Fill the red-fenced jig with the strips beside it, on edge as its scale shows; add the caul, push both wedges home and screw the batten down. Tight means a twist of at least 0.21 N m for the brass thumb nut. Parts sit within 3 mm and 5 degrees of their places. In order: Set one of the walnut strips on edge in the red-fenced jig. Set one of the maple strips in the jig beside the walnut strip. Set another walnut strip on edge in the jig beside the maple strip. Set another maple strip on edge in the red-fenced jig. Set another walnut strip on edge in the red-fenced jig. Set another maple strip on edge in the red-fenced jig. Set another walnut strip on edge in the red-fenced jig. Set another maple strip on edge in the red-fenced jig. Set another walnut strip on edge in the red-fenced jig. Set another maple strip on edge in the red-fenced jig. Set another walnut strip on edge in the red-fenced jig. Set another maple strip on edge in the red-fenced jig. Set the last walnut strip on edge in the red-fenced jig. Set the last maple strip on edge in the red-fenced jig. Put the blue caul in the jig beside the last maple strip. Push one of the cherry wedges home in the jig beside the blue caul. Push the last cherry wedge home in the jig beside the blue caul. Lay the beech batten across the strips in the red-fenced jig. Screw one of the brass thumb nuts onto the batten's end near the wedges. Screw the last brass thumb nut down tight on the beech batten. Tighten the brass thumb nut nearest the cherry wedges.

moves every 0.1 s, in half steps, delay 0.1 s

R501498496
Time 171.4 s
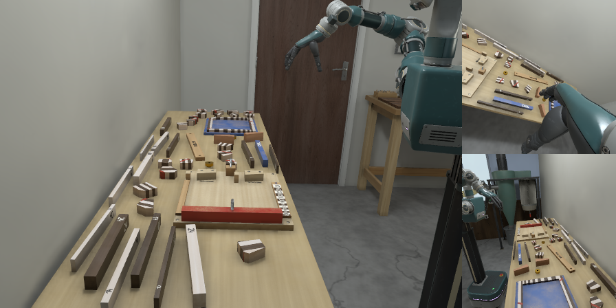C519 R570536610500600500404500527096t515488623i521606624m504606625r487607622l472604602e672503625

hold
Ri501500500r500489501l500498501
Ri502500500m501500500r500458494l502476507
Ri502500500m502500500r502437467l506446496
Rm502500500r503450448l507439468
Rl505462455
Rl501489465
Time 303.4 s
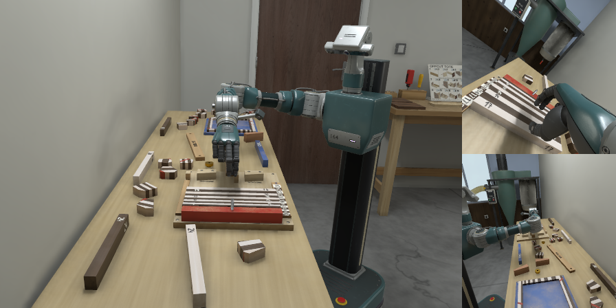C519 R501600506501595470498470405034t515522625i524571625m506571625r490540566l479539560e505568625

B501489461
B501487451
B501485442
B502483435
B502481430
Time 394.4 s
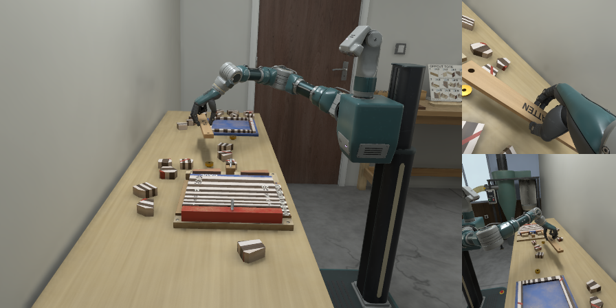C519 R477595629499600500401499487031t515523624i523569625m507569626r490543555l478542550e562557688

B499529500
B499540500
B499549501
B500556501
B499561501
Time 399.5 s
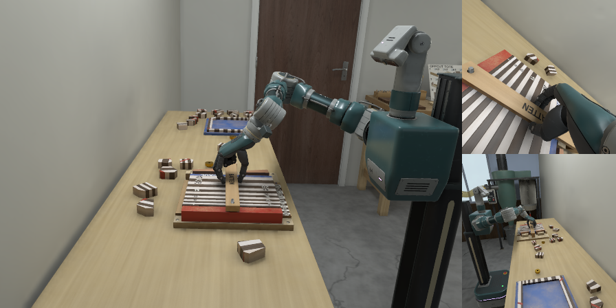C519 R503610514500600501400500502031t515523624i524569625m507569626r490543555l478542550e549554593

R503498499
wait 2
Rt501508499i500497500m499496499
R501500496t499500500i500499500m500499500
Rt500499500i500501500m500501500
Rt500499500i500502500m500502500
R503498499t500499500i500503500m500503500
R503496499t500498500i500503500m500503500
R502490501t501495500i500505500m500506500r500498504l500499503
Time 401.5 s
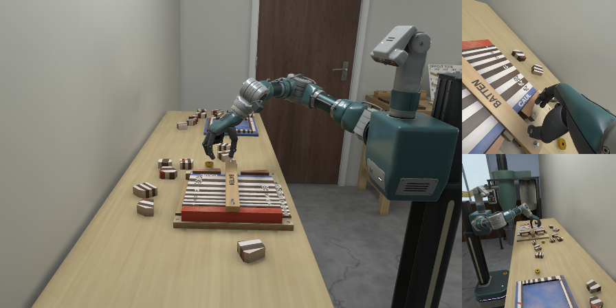C519 R494600549500600500404500473045t515516625i523577626m507577626r490541565l479539559e571560620

R472500613499470502500
R472504613501472503500
R473512609502474501500
R479536586500478500500
R486558559500484500500e506522506
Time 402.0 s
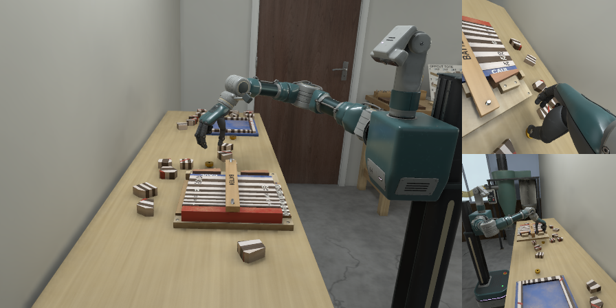C519 R486602580500600499413499450045t515516625i523577626m507577626r490541566l479539559e579568627

R492560529502490501500
R499546508
R503528499
R503512497
hold
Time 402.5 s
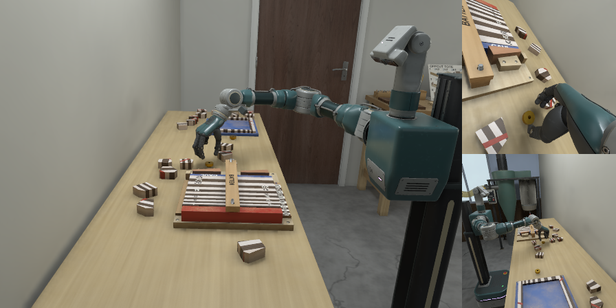C519 R484615586500600500417500445045t515516625i523577626m507577626r490541566l479539559e580571627

hold
hold
R504506499500508500500t500506500i500494500m500494500
R506516500500514500500
R505522497500510500500t500506500i500494500m500494500
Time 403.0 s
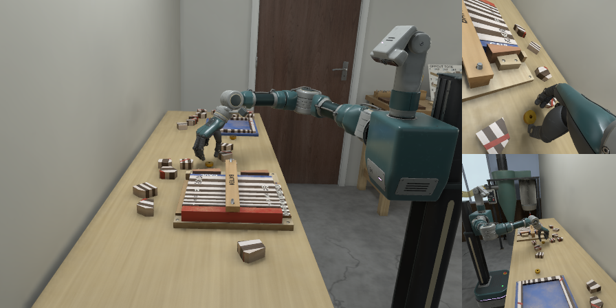C519 R484617586500600500414500449037t515520625i523572626m506573626r490541566l479539559e581571628

R503524497t500505500i500494500m500494500
R501522498t500505500i500494500m500494500
R501518498t500505500i500494500m500494500
R503512497t500506499i500499499m500494499
R503506497t500502499i500497499m500498499
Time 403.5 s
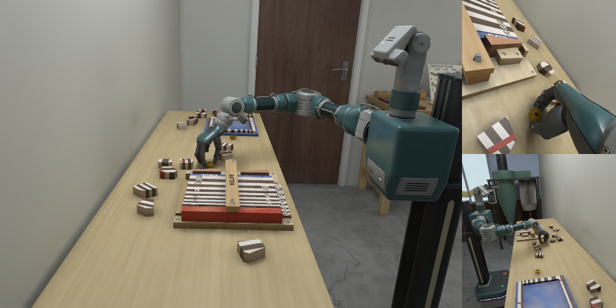C519 R484622586500600500413500450025t515525625i524566626m506565626r490541566l479539559e581573628

R503502499t501510497i500494498m500496498r500500499l500500499
Rt501518495i499490498m499493497r500500497l501500498
R501496498t502524493i498488497m499490496l501500497
R501486498r500500497
R501464498t503522493i498488496r500500497l501500497
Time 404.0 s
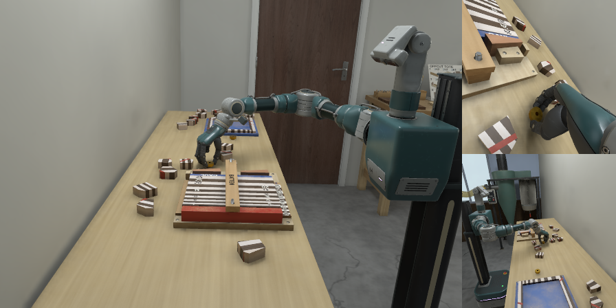C519 R485622586500600500413500450022t515527624i524565626m506564625r490540563l479539557e581573628

R503440497i498487496r500500497e499478497
R504420495r500500497l500500498
R506408489502496501500r500500497l500500498
R519412470502482501500
R533426446500468500500
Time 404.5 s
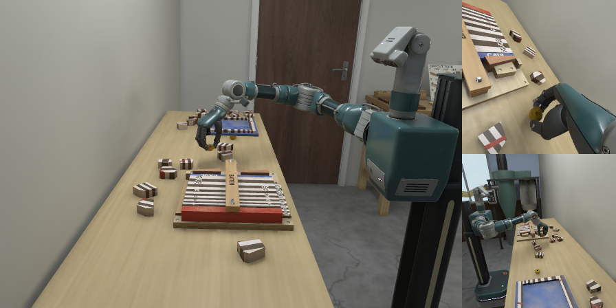C519 R485603584499600500415500448022t515527624i524565626m506564625r490540559l479539553e580568627

R546456427500456500500r499501498l500501499
R552484416500448500500e489496494
R556498411498446499500e487498494
R554500415498448499500r500501499l500501499
R544504433501458498500
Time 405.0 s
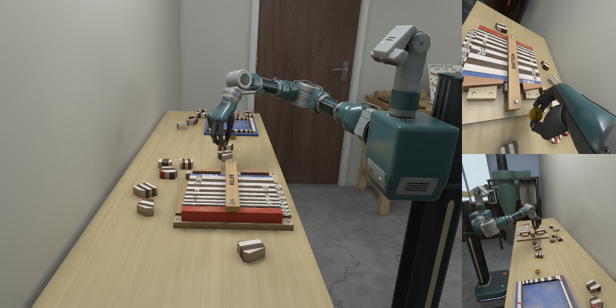C519 R498596563499600500446499416022t515527624i524565626m506564625r490541557l479540552e578565626

R528508455500472500500
R515506475498486499500r500502499l500501499
R508502490
hold
R503498497500500500500
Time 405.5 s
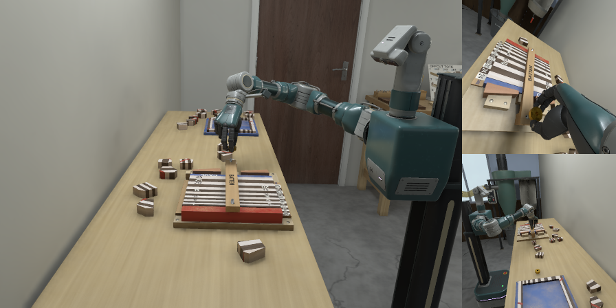C519 R504597555500600499462499408022t515527624i524565626m506564625r490543556l478541551e575566624

hold
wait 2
R501508498497500497500
R501518498496500494500
R501522498497500495500
R501518498
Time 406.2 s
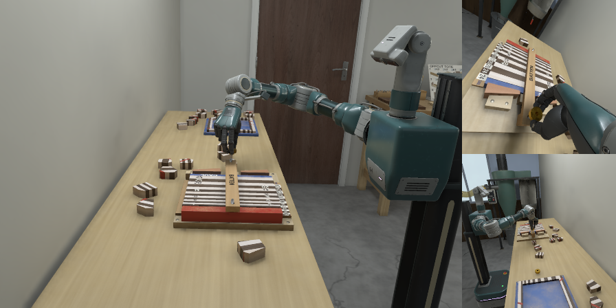C519 R504600555502600497462498408022t515527624i524565626m506564625r490543556l478541550e575567624

R503512499
R503508499
R503506499500508500500
R503504497500516500500
R503502497500524500500
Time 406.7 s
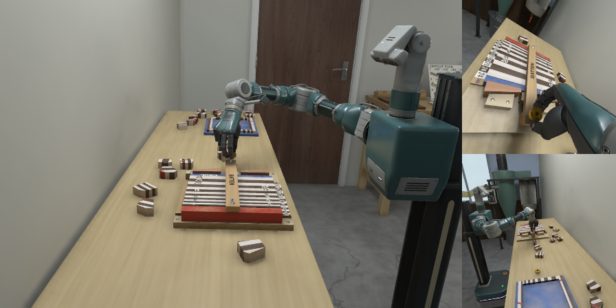C519 R504603555503600497458499409022t515527624i524565626m506564625r490543556l478541550e575569624

R503502499499530502500e521492512
R503504499499534502500
R503506499502538501500
R503508499503538499500
R503508499500534500500i498486495m500492497
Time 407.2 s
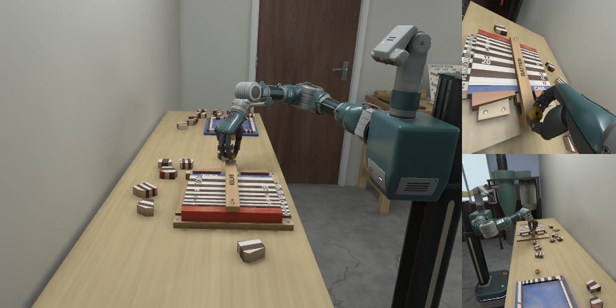C519 R504603555501600496433498426022t515527624i524565626m506564625r490543556l478541550e579567627

R503508499500524500500
R502508501501512498500
R500508500
hold
hold
R502496501500498500500
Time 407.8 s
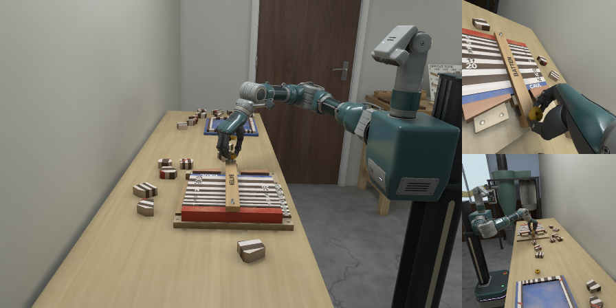C519 R504604555501600495422498437022t514527624i524565625m506563624r490543556l478541550e581566627

R502488501500494500500
R501486498500490500500
R501486496501488498500
R501490496501486498500t504522494
R501494498499486497500
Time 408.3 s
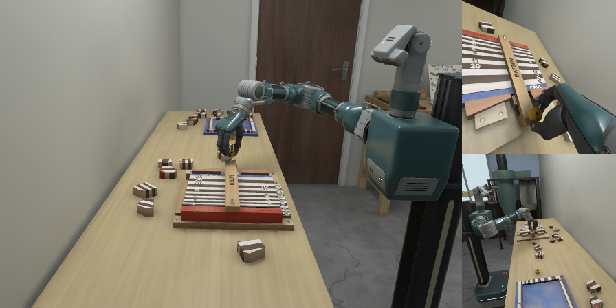C519 R504601555502600496427498431022t514527624i524565625m506563625r490543556l478541550e580566627

R503494499499486497500
R503494499500486500500
R501494498500486500500
R501494498499486497500
R501494496499486497500e493496496
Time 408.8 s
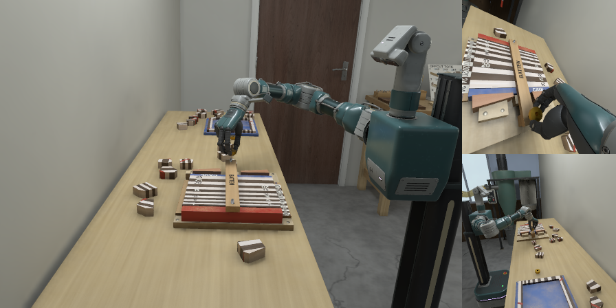C519 R504600555504600495436499423022t515527625i524565625m506563625r490543556l478541550e578567626

R501494498501486498500
R501492498501486498500t504522493m500493498
R501494498501486498500
R501494498501486498500
R501494498501486498500
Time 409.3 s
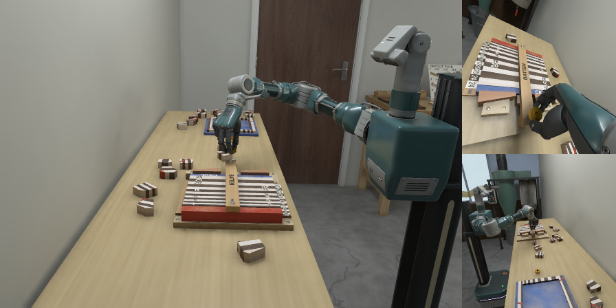C519 R503599555507600496448500414022t516527625i524565625m506563625r490543556l478541550e575566624

R501494498501486498500
R501494496501486498500
R501494496501486498500
R501494498501488498500
hold
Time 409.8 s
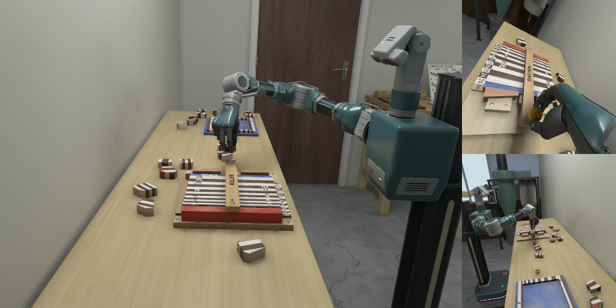C519 R503597555509600497459501409022t516527625i524565625m506563625r490543556l478541550e572566622

R503498499500498500500
hold
hold
Rt502522493
hold
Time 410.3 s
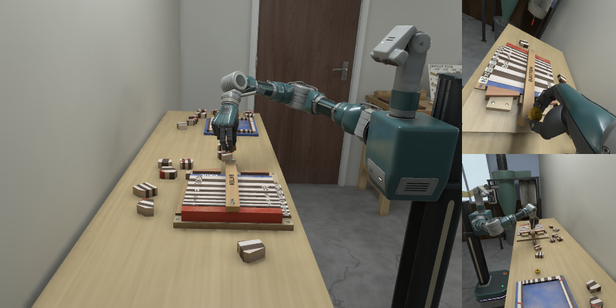C519 R503597555509600498462501408022t516527625i524565625m506563625r490543556l478541550e572566622

hold
R504508495504500508500
R504518493506500515500
R504520495
R503518499
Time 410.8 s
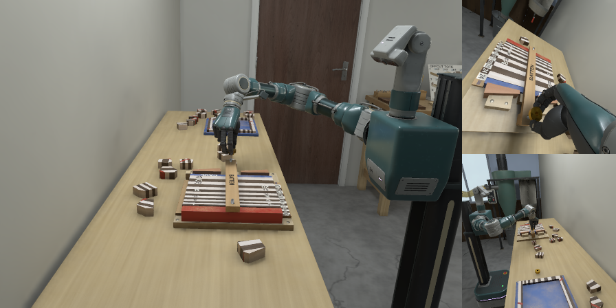C519 R503600555503600500462501408022t515527624i524565625m506563625r490543556l478541550e573567623

R501514498
R501510498
R503506497502508501500
R503502499501514503500e511494506
R501500498499510502500
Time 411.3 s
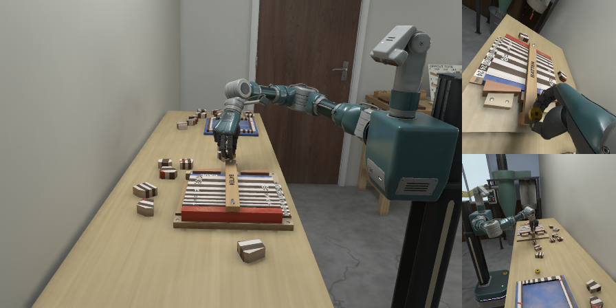C519 R503603555502600500457501410022t515527624i524565625m506563625r490543556l478541550e575567624

R498500499
R499502497
R502500494
R504498495
R506498496
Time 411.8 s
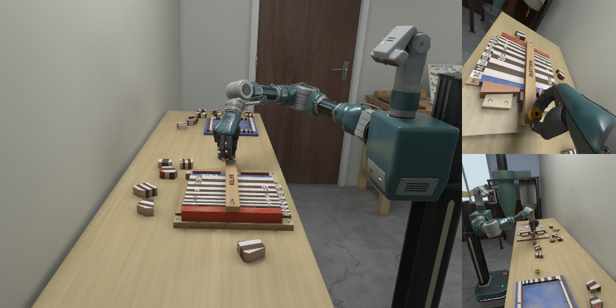C519 R503604555502600500456501410022t515527624i524565625m506563625r490543556l478541550e575567624

R505498497
R504498499
hold
R504498501
R502498501
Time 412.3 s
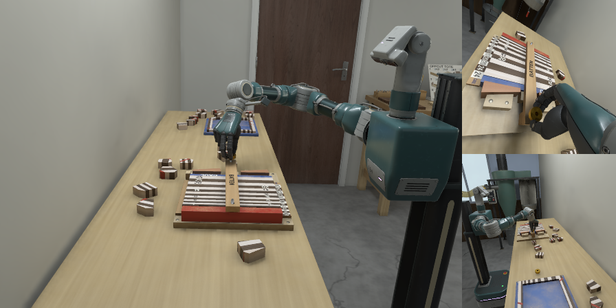C519 R503604555502600500456501410022t515527624i524565625m506563625r490543556l478541550e575567624

R500500500
R498500499
R499498497500502500500
R501498496500514500500
R503500497502528501500
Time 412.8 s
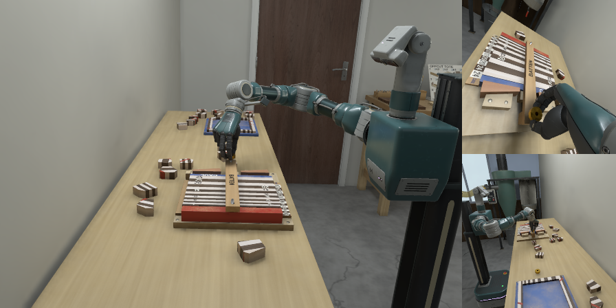C519 R503604555502600500452501412022t515527624i524565625m506563625r490543556l478541550e575567624

R505502497502534501500
R505504497500536500500
R503502499500538500500
R503502499500534500500
R503502499500524500500e508490503
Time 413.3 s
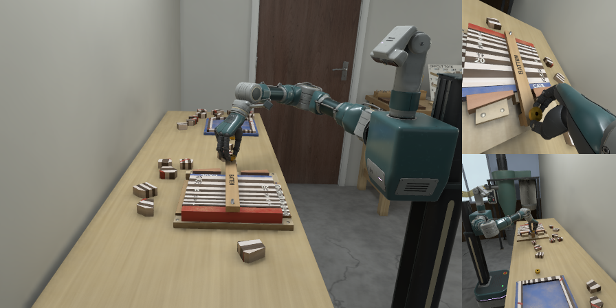C519 R503605555502600499426501433022t514527624i524565625m506563625r490543556l478541550e579566626

R503500499500512500500
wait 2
Rt503517495i498489497m500494498
Rt501506499i499496499m500498499
Rt500499500i500501500m500501500
R501500496t500499500i500501500m500501500
R499502496501500503500t500498500i500502500m500502500
R500502494503500505500t500498500i500502500m500502500
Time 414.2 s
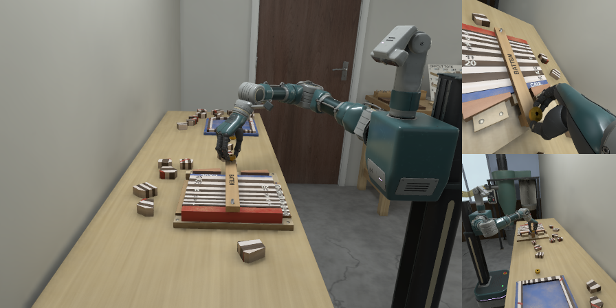C519 R503605555502600499422501437025t514525625i524567625m506565626r490543556l478541550e579565626

R499502489t501495500i500505500m500507500r500499501l500499501
R498500482t501492500i500508500m500510500r500499502l500499503
R497500472t502493499r500498506l501498506
R495498465t502496499r500499504
R486498461r500499506l501500502
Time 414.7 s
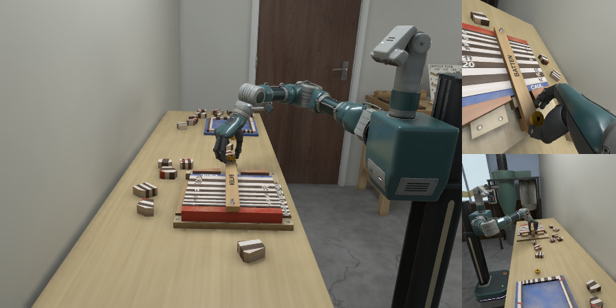C519 R502605552500600500422500437045t514514625i524574625m506575626r490542558l478540554e577565625

R473500468t500503500r500499505l500500502
R463500485t499508500r500498503
R460500505499500502500t497510500r500500502
R471498528t493509500r500500501l500500502
R488500542t491505500
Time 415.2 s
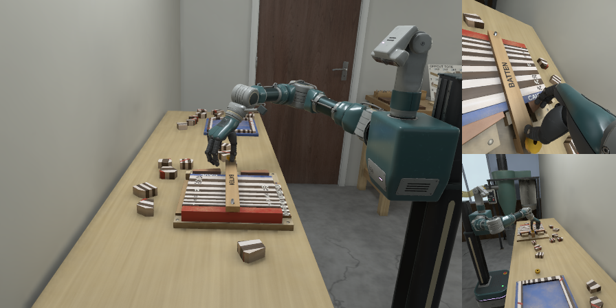C519 R494605546500600500422500437042t522519624i524576625m506576626r490540565l478539558e570564620

R512502544t491499500
R533502534t493494500l501500501
R544502513t497491501e535502522
R542500493t501490501e525496515
R531500472t505492501
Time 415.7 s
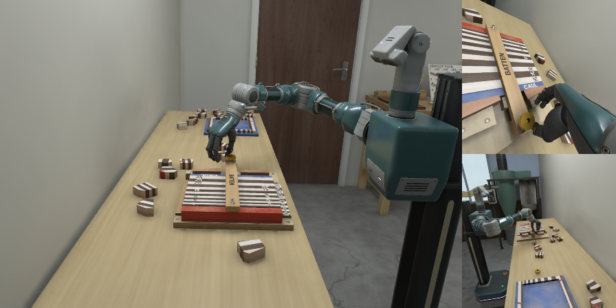C519 R499605554499600499422499437040t507521623i524576625m506576626r490540566l479539560e577565625

R514500458t507495501
R493500458t508500501
R474500466t508506501
R462500483t505511500
R461500504t500513500
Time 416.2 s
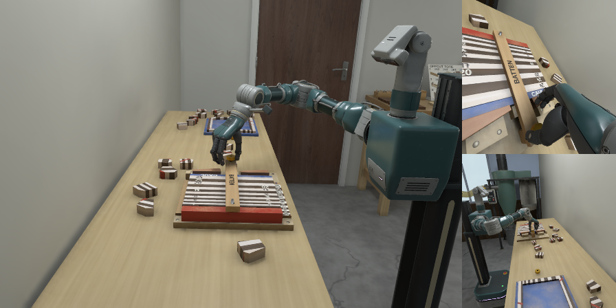C519 R499605546500600500422500437054t518506625i524576625m506576626r490540566l479539560e572564622

R472500526t495511499
R490500541t493506499
R512502544t492501500
R530502536t492495501
R544502515t495489502
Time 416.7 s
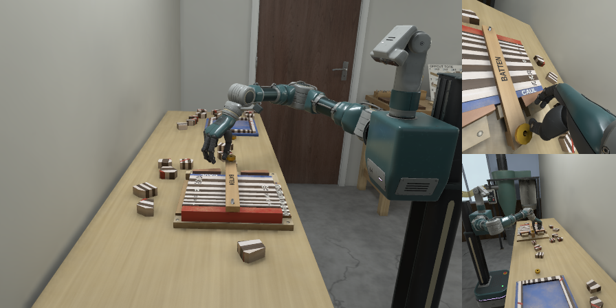C519 R494605552499600499422499437030t515531622i524576625m506576626r490540566l479539560e574566623

R546502495t500486502e526496515
R535500472t504487501
R515498456t508492501
R491500457t509498500
R474500466t508504500
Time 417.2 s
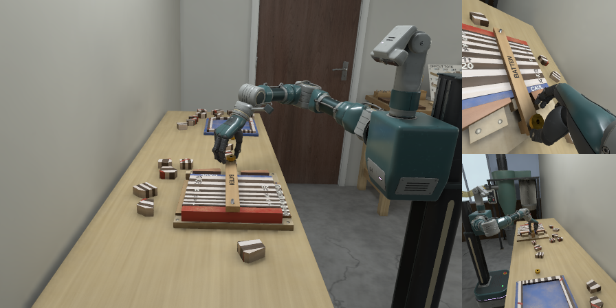C519 R502606549500600500422500437053t511508624i524576625m506576626r490540566l479539560e574564623

R463500485t504509500
R460500505t500512500
R472500526t495512500
R488500540t493507500
R511502544t491501500
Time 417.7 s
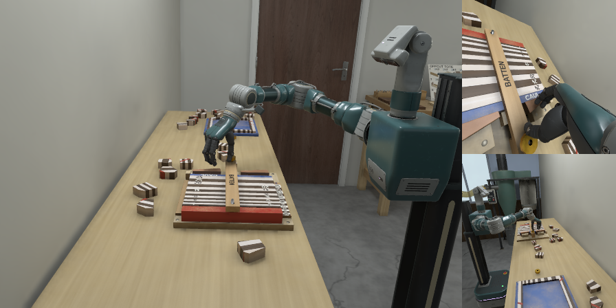C519 R494605547500600499422500437041t524520624i524576625m506576626r490540566l479539560e570564620

R530502536t491495500
R543502517t493489501
R547502497t498485502
R533502490t503486502
Rt507492501
